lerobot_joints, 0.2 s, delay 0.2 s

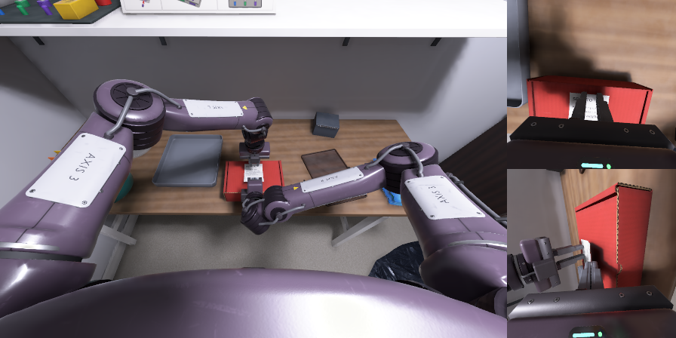R joints 72 22 -116 112 -20 -86 44, 472 -3 113, 86 2 -50, -50 -1 -86, 0. L joints 94 0 -120 64 -61 9 -21, 572 -3 94, 14 0 -99, 2 -100 0, 18. Torso joints 777. Base. Head 0 54. Camera 128 0 678, 58 0 -82, 0 -100 0
{"right_j1.pos": 72.2, "right_j2.pos": 21.8, "right_j3.pos": -116.0, "right_j4.pos": 112.0, "right_j5.pos": -20.0, "right_j6.pos": -86.1, "right_j7.pos": 43.5, "right_grip.pos": 0, "left_j1.pos": 93.8, "left_j2.pos": -0.1, "left_j3.pos": -119.8, "left_j4.pos": 64.1, "left_j5.pos": -61.4, "left_j6.pos": 8.6, "left_j7.pos": -21.3, "left_grip.pos": 16, "t1.pos": 777.0, "forward.pos": 0.0, "left.pos": 0.0, "turn_left.pos": 0.0, "pan.pos": 0.1, "tilt.pos": 54.4}

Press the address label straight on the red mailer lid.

{"right_j1.pos": 72.1, "right_j2.pos": 22.0, "right_j3.pos": -115.8, "right_j4.pos": 112.2, "right_j5.pos": -20.0, "right_j6.pos": -86.1, "right_j7.pos": 43.4, "right_grip.pos": 12, "left_j1.pos": 93.4, "left_j2.pos": -0.2, "left_j3.pos": -120.0, "left_j4.pos": 63.8, "left_j5.pos": -61.0, "left_j6.pos": 8.4, "left_j7.pos": -21.5, "left_grip.pos": 16, "t1.pos": 776.7, "forward.pos": 0.0, "left.pos": 0.0, "turn_left.pos": 0.0, "pan.pos": 0.0, "tilt.pos": 54.4}
